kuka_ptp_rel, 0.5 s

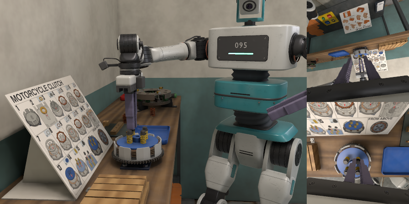R joints 84 23 -72 65 -102 101 104, 581 -175 937, 0 0 -100, -91 -43 1, 13. L joints 4 47 16 121 101 -82 -41, 415 215 997, 33 -80 -50, 92 38 0, 40. Torso joints 343. Base. Camera 1229 463 1196, -75 -63 -20, -64 77 -2

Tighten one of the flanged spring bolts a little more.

R: PTP_REL {A1 0.09, A2 0.02, A3 0.03, A4 0.01, A5 0.05, A6 0.10, A7 0.00}
R: GRIP(24.1)
